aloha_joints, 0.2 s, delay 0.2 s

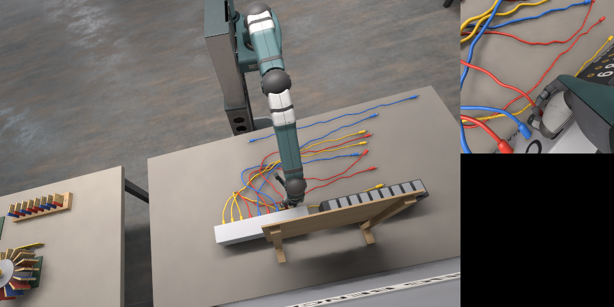R joints 84 84 46 45 -106, 87 -645 861, -55 -28 -78, 75 25 -62, 0, tips 18 36 107, 20 51 107, 7 45 63. Torso joints 817. Base. Camera 47 -925 2004, -15 44 -89, 98 -4 -18
[1.472, 1.473, 0.807, 0.789, -1.845, 0.00, 0.018, 0.036, 0.107, 0.020, 0.051, 0.107, 0.007, 0.045, 0.063, 0.817, 0.000, 0.000, 0.000]

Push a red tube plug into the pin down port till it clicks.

[1.472, 1.426, 0.900, 0.733, -1.846, 0.00, 0.020, 0.056, 0.094, 0.023, 0.033, 0.094, 0.007, 0.045, 0.063, 0.817, 0.000, 0.000, 0.000]
